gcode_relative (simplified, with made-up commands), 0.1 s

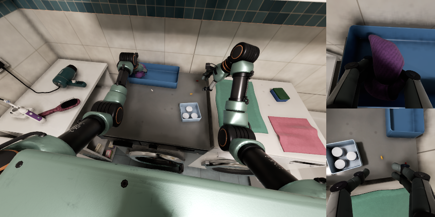R 623 -148 1002, 21 34 -92, 98 -2 22, 50, tips 0 -34 145, 12 33 147, -12 33 147. L 772 268 906, 58 -1 -82, -2 -100 0, 6, tips 0 14 145, 12 -9 146, -12 -9 146. Base. Head 9 57. Camera 124 10 1482, 53 8 -84, 15 -99 0

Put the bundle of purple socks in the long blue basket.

T1 G91 G1 X0.0 Y0.0 Z0.0 A0.0 B0.0 C0.0 S50.2
T2 G91 G1 X0.7 Y-0.1 Z-5.9 A0.0 B-0.1 C0.0 S0.4
